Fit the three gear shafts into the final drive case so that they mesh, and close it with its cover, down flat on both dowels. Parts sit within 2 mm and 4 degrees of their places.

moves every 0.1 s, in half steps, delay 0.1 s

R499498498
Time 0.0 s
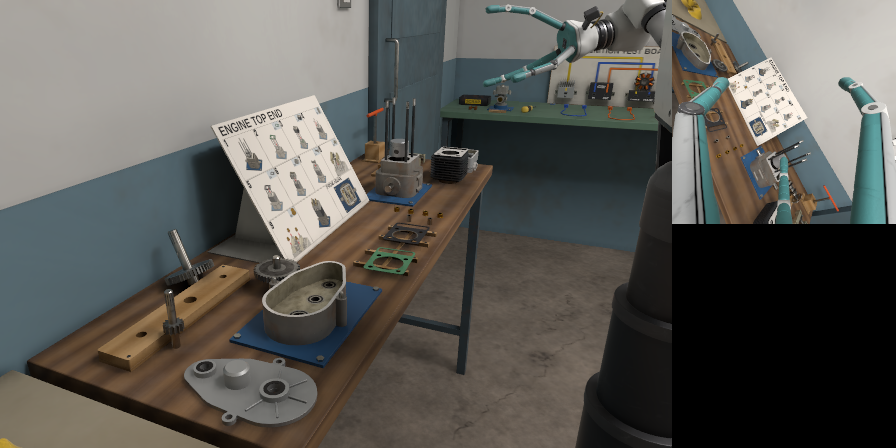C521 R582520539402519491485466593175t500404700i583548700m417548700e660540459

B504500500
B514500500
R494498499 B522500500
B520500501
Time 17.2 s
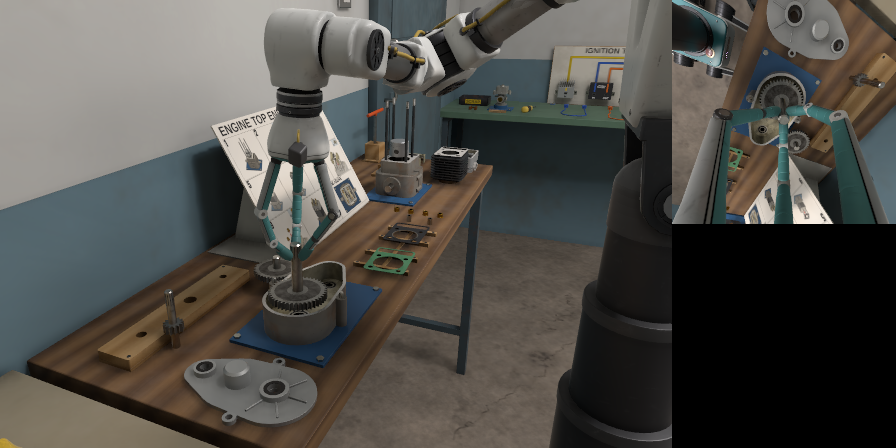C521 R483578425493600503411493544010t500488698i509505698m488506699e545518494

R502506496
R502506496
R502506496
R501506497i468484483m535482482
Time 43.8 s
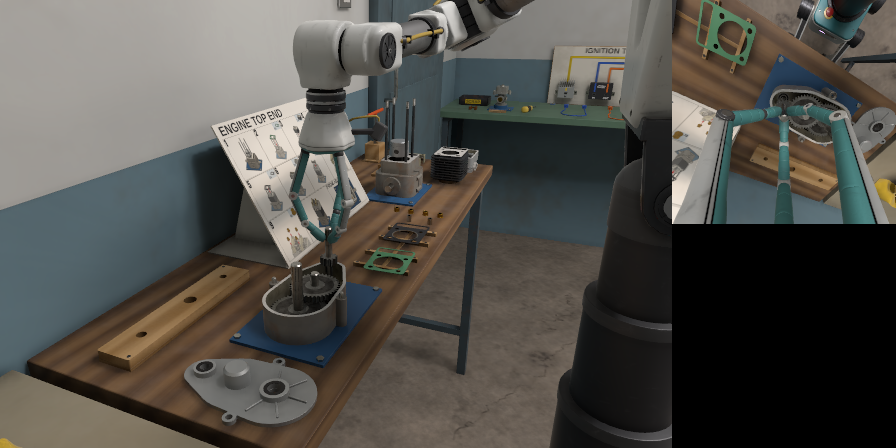C521 R494582450500600500457500410007t500490698i509505698m492505698e559500514

R501510497
R502510499
R502510496
R502510496i485490493m514493494
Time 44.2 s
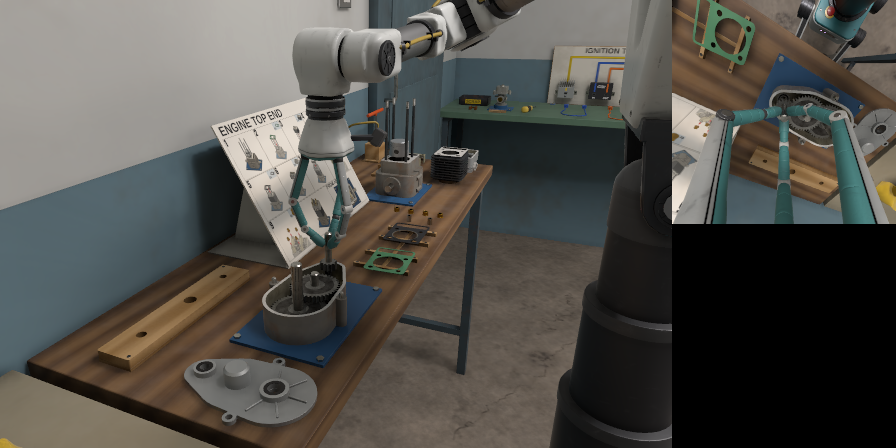C521 R494584450500600500457500410007t500490698i509505698m492505698e558500514

R501508497
R501508497
R502510499
R502510499
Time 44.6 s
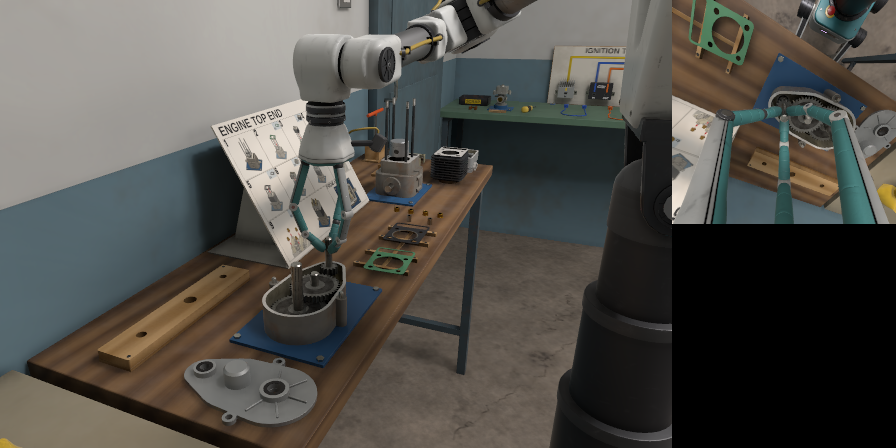C521 R494587450500600500457500410007t500490698i509505698m492505698e559501513

R502510499
R501508497
R502506496
hold
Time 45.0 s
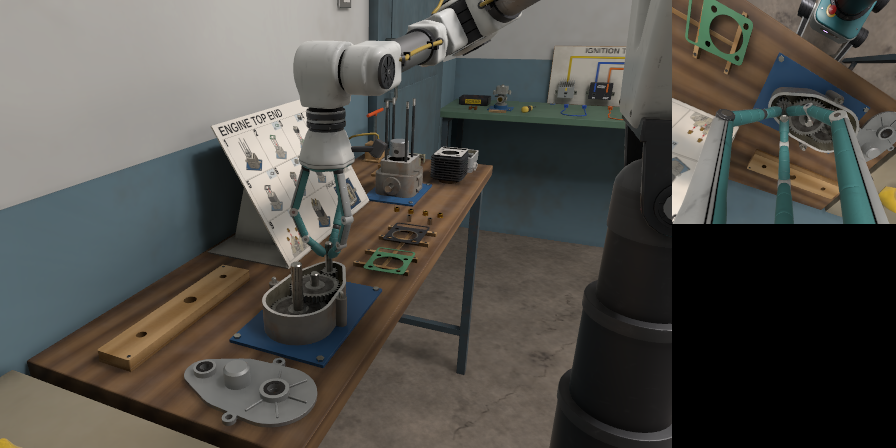C521 R494589450500600500457500410007t500490698i509505698m492505698e559502513

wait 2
R501500497t500507498i489493495m510494496
R501498497t500502500i496497499m503498499
Rt500499500i501500500m499500500
Ri501501500m499501500
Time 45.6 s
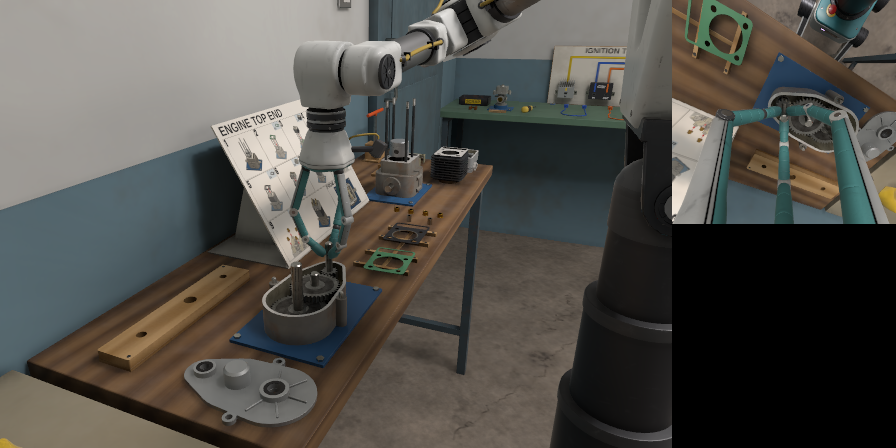C521 R494589450500600500457500410008t500489699i509505698m492505698e559502513

Rt500499500i501501500m499501500
Rt500498500i502501500m498501500
Rt500494500i505503500m495503500
Rt500494500i506503500m494503500
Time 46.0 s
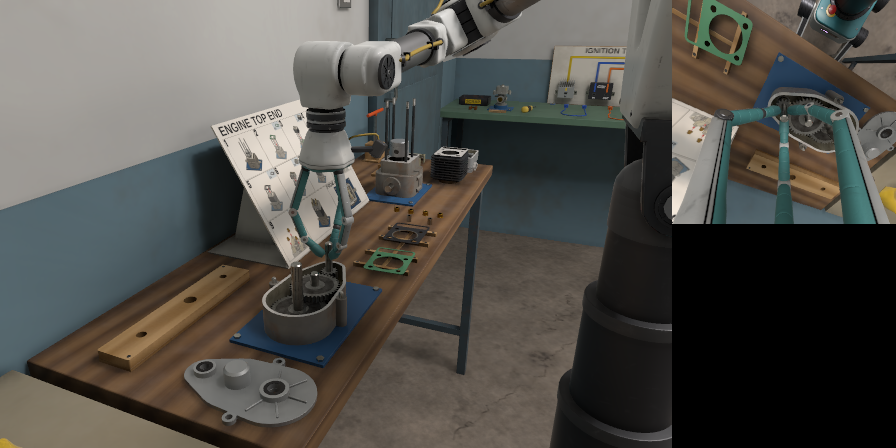C521 R494589450500600500457500410012t500487699i511506698m490506698e559502513

Rt500495501i505503501m495503501
R501492497m497502501
R502476499m498501501
R500456496t500499500
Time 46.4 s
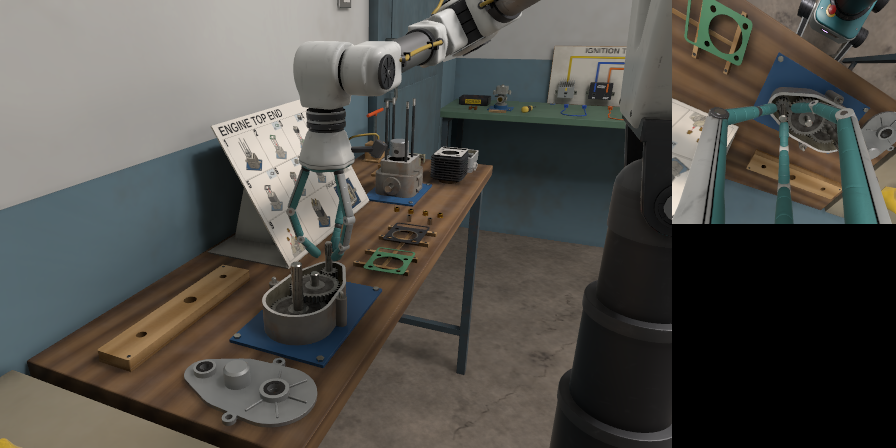C521 R494589450500600500457500410026t500480699i517510699m484510699e559502513

R496446486
R488446470t500497500i502501500m497501500
R474454441t500492500i507504500m492504500
R459464414t500487500i512507500m488507500
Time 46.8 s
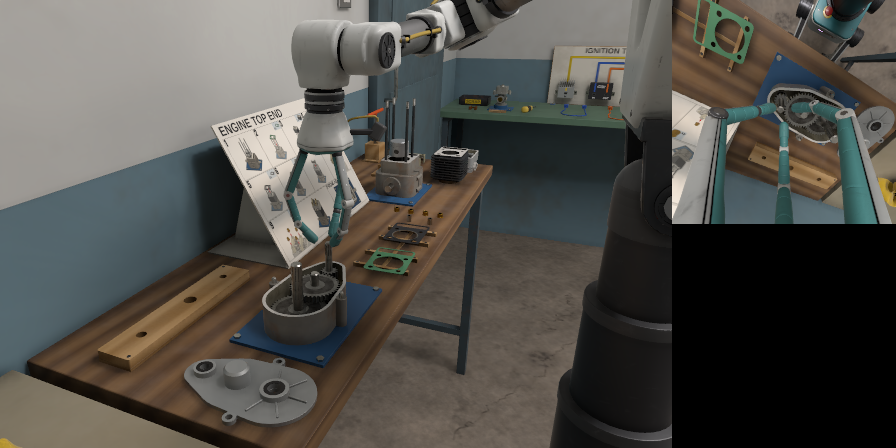C521 R493580448499600500457499410029t500479699i518510699m482510699e557499513

R448478393
R444488384e406510425
R442494380
R442496380
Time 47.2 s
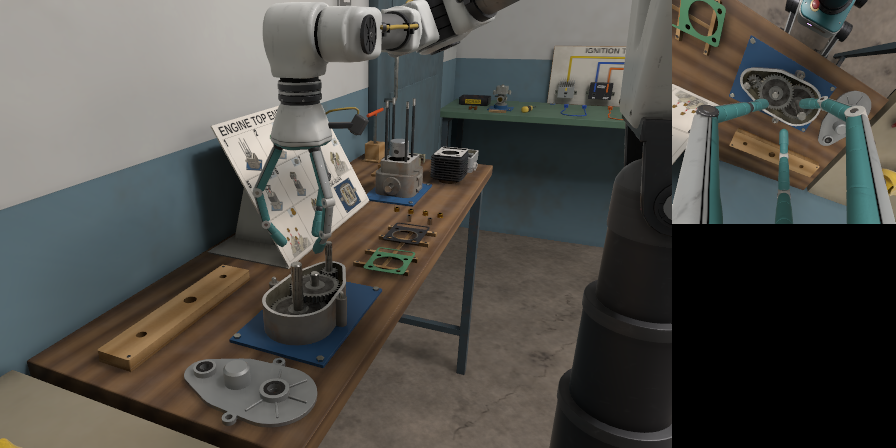C521 R485576431500600500457500410055t500466699i529517699m471517699e541501502

R443504382
R447510384
R449524390
R453538397
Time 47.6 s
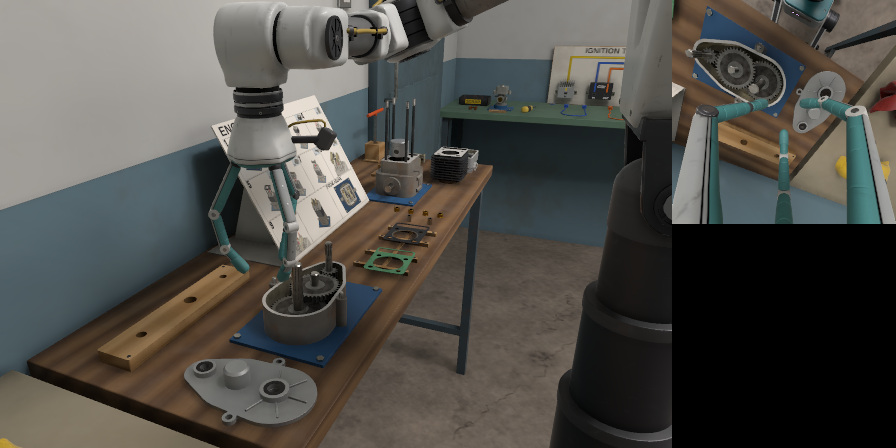C521 R474577410500600500457500410056t500466699i530517699m470517699e526503485

R460556416
R471566436
R482568461
R491560479
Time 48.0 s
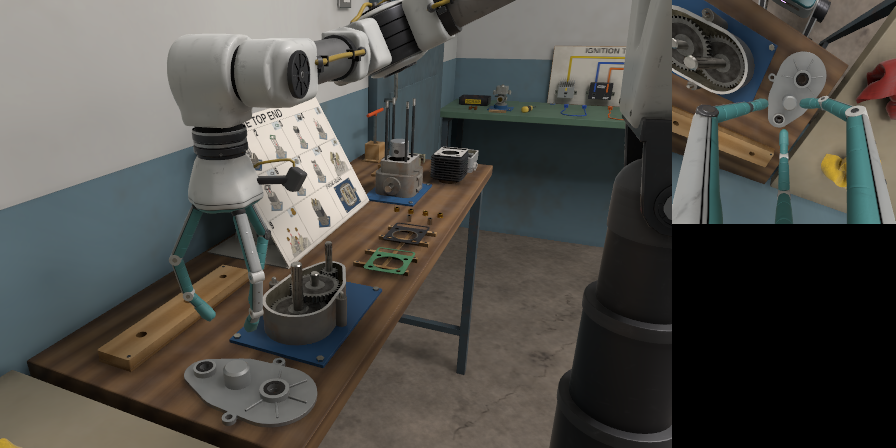C521 R466586394500600500457500410056t500466699i530517699m470517699e519508468

R497542492
R501526497
R501512497
Re497496499
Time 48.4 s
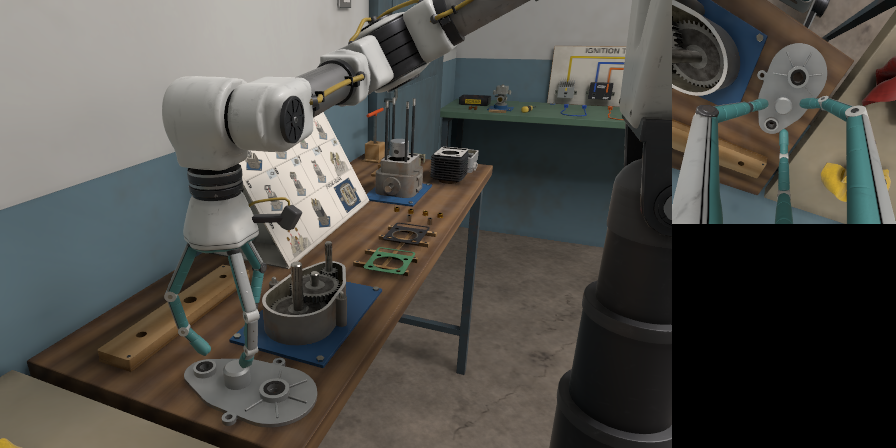C521 R465595391500600500457500410056t500466699i530517699m470517699e520512464

hold
hold
hold
R503510498t500503500i498499500m502499500
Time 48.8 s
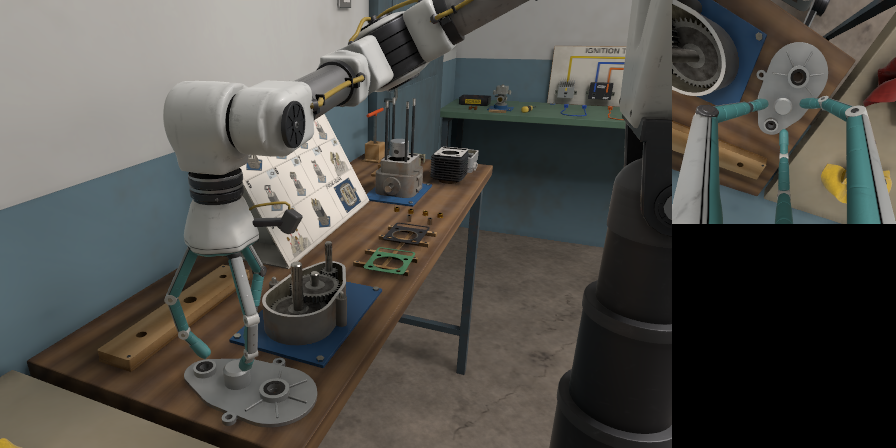C521 R465596391500600500457500410056t500466699i530517699m470517699e519511464

R504524500t500504499i495497499m505497499
R504536500t500514497i483490496m517490496
R504538500t500503500i497498500m503499500
R503532498t500502501i498499501m502499501
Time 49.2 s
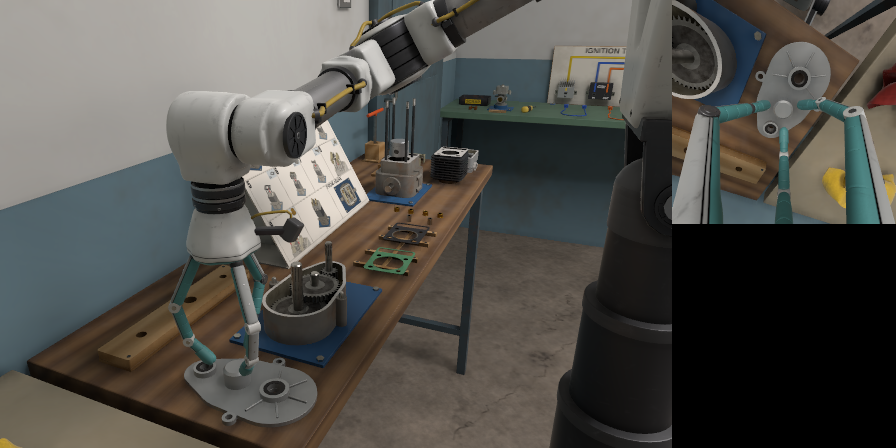C521 R465599391500600500457500410040t500473698i522513698m477513698e520513464

R501522497t500501502i500500502m500500502
R499510498
R502504499t500504500
Rt500509498i489494497m511494497
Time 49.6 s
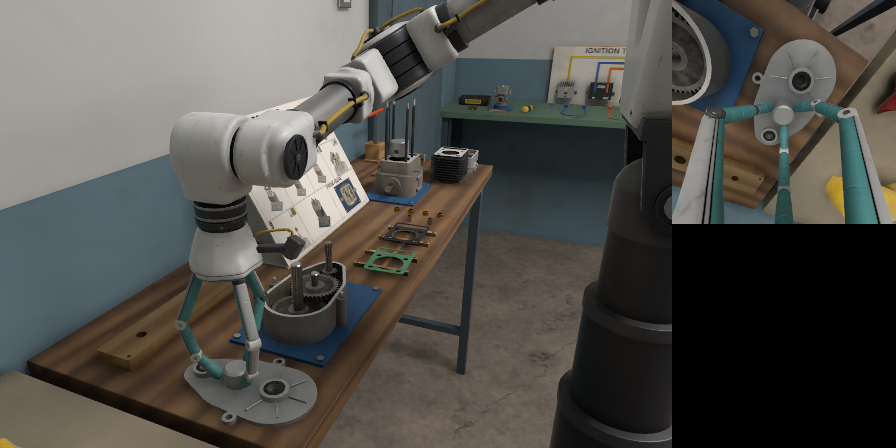C521 R465604391500600500457500410033t500476700i519511699m480511699e521515463

Rt500518493i478487491m523487491
Rt500523491i472484487m529483487
Rt500519493i476486490m525485489
Rt500520493i475485489m527483488
R501486497t500524491i469481485m533480484
R501464497502500499500t500525491i468481485m534479484
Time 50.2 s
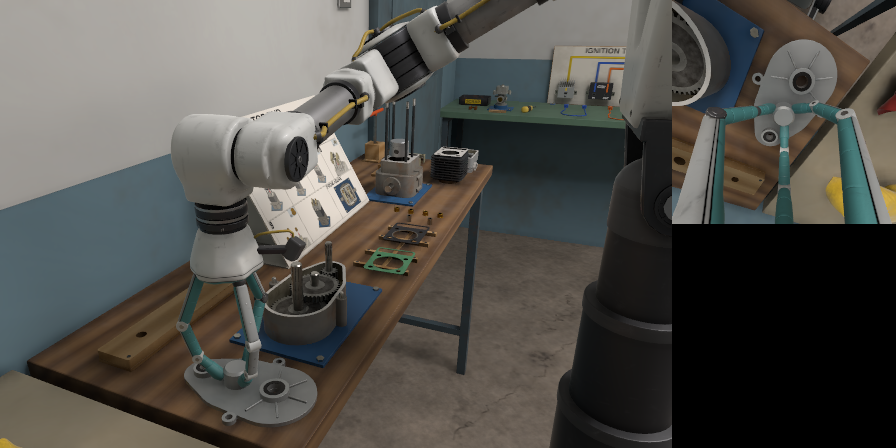C521 R465605391500600500457499410027t500480698i516510698m482511699e521515463

R503434501502502499500t500527490i466480483m536478482
R505406504500506500500
R510388515500518500500e492458539
R517384530500530500500m535477482e498458549
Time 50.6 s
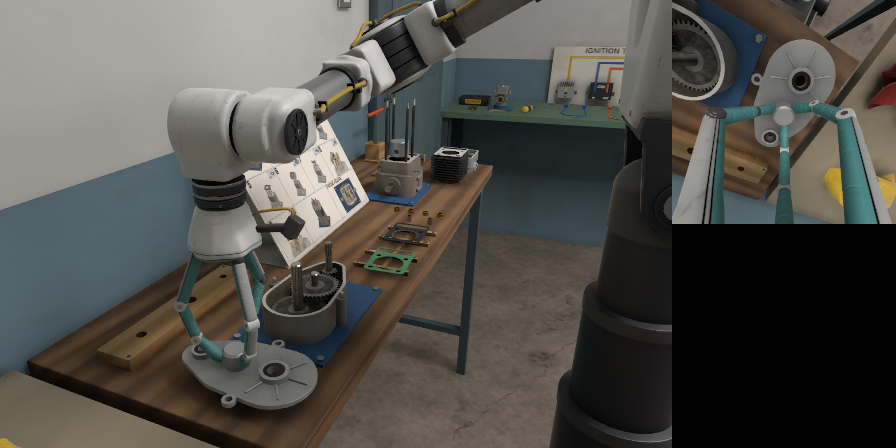C521 R466595392500600500455500410027t500480698i516510698m483511699e520512465

R526392548500546500500e513468561
R534410564499562498500e528480570
R540432574497574499500e541494576
R543456582497580499500e553506575
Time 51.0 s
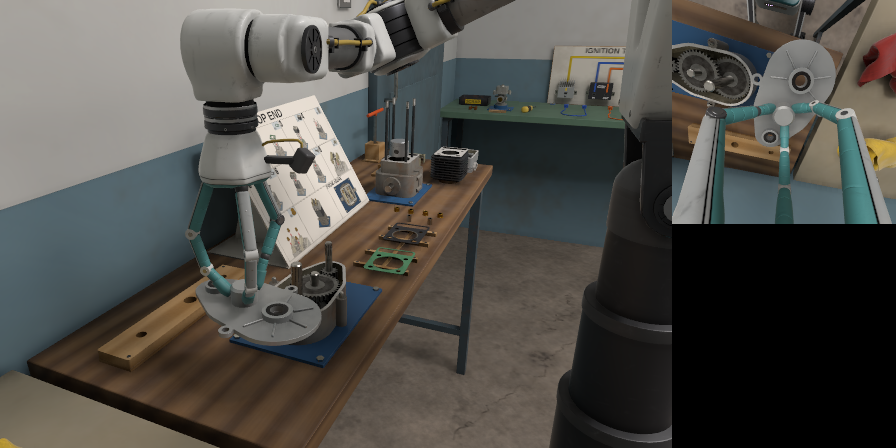C521 R469576400499600499434499425027t500480698i516510698m483511699e522506476

R546474582499584498500e561514573
R545486585499584498500e566516569
R546494582499584498500e571516566
R546498582497584499500e574516564
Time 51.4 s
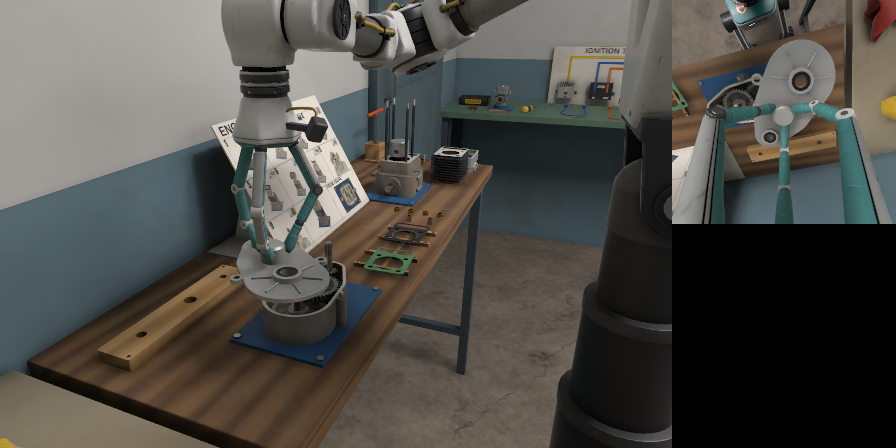C521 R477571415499600498405498468027t500480698i516510698m483511699e533508489

R543500577497580499500i465481483e574514557
R539502572500572500500e570512550
R532504560500562500500e559508540
R527508547500550500500e551506531
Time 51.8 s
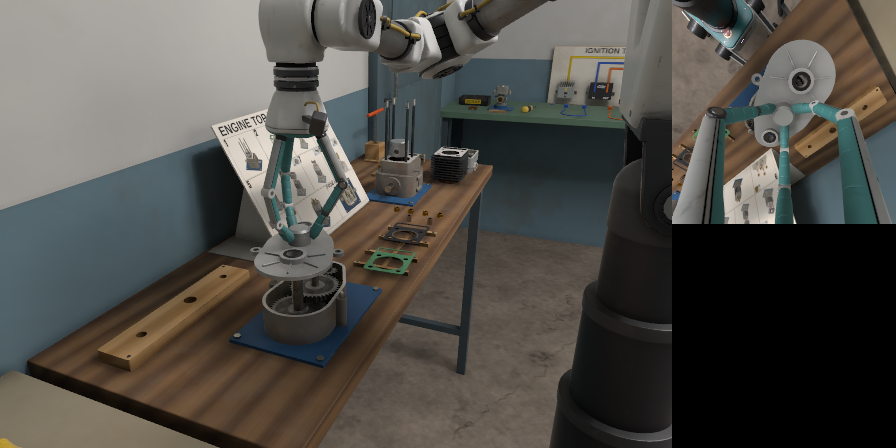C521 R485571430498600498402498517027t500480698i516510698m483511699e546511500

R519508533500536500500
R512508519500520500500
R507508507500510500500
hold
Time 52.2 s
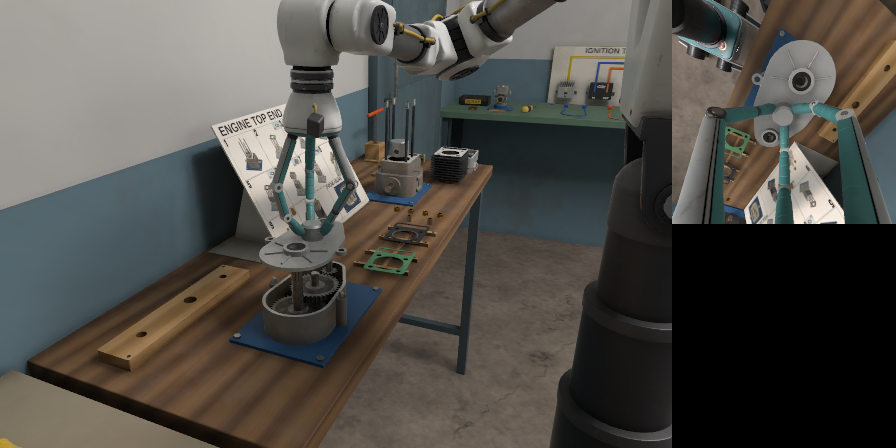C521 R489573438497600498409498541027t500480698i516510698m483511699e553512504

hold
hold
R501496497t500526491m535476482
R500500496
R500504496501502502500
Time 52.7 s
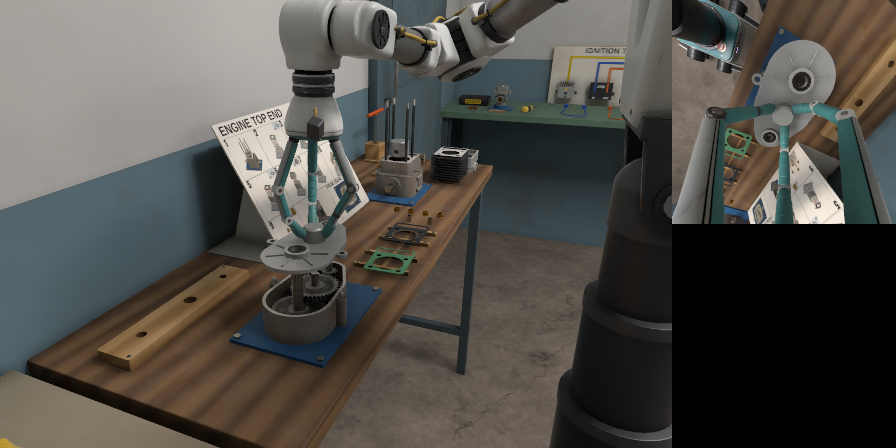C521 R489574438497600498410498543027t500480698i516510698m482511699e554513504

R501508494
R501508494
R502508496
R501508497
